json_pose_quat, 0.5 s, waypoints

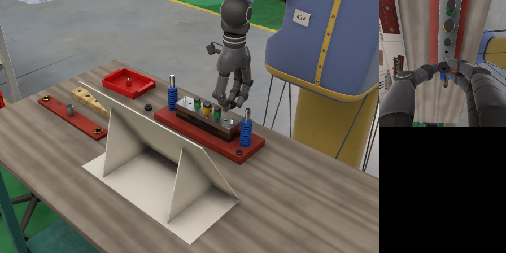R 556 -13 1008, 0 0 -100, -100 -4 0, 18, tips 0 -21 176, 15 19 178, -15 19 178. Camera 1372 625 1651, -58 -57 -58, -70 72 -1
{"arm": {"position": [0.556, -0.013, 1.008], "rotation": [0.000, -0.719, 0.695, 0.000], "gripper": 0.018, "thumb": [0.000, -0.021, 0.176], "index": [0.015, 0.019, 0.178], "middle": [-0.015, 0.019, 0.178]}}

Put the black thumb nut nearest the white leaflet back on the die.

{"arm": {"position": [0.548, -0.012, 1.000], "rotation": [-0.004, -0.719, 0.695, 0.001], "gripper": 0.003, "thumb": [0.000, -0.015, 0.175], "index": [0.015, 0.015, 0.176], "middle": [-0.015, 0.016, 0.177]}}
